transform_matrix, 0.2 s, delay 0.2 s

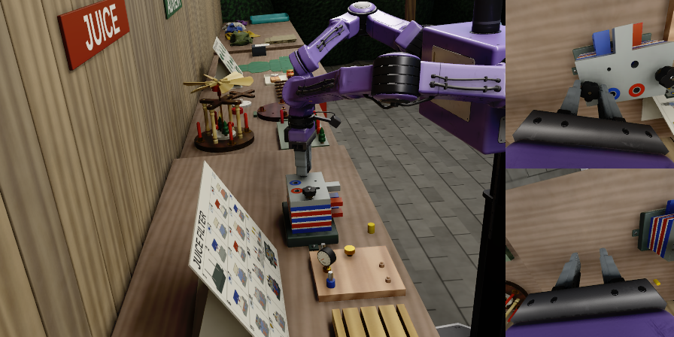R 425 -297 1032, 1 0 -100, 14 99 0, 38. L 483 -96 994, 0 1 -100, 49 87 0, 34. Base. Camera 754 1128 1548, -10 -91 -40, -99 14 -8
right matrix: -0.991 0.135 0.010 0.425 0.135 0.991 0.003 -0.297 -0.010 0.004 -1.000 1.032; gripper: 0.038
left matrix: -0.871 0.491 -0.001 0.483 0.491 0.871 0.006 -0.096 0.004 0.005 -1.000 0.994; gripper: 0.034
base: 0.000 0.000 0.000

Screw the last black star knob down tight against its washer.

right matrix: -0.991 0.135 0.010 0.425 0.135 0.991 0.001 -0.297 -0.010 0.003 -1.000 1.032
left matrix: -0.863 0.504 -0.002 0.483 0.504 0.863 0.006 -0.096 0.004 0.004 -1.000 0.994; gripper: 0.045
